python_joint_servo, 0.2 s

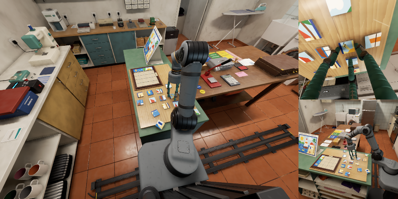R joints 19 -8 24 106 -25 75 118, 479 -121 35, -24 -1 -97, 51 -85 -12, 57. Torso joints 700. Base. Head -10 52. Camera 14 156 646, 60 -11 -79, -18 -98 0
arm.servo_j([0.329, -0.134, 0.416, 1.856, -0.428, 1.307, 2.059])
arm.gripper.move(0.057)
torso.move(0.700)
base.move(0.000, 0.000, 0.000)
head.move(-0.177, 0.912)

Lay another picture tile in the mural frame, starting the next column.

arm.servo_j([0.329, -0.134, 0.414, 1.854, -0.429, 1.311, 2.057])
arm.gripper.move(0.051)
head.move(-0.178, 0.912)
